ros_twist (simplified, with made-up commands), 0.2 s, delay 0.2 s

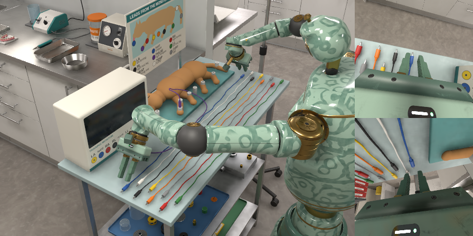R 567 -434 55, 0 -56 -83, 100 0 0, 22. L 568 468 56, -1 64 -77, 100 -1 -2, 21. Base. Camera -141 1184 1003, 46 -67 -58, -83 -55 -2

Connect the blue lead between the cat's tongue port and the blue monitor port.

right_twist: {linear: {x: -0.002, y: -0.002, z: -0.043}, angular: {x: 0.00, y: 0.00, z: 0.00}}
right_gripper: {position: 0.019}
left_twist: {linear: {x: -0.004, y: -0.009, z: -0.043}, angular: {x: 0.00, y: 0.00, z: 0.00}}
left_gripper: {position: 0.018}
cmd_vel: {linear: {x: 0.000, y: 0.000}, angular: {z: 0.00}}
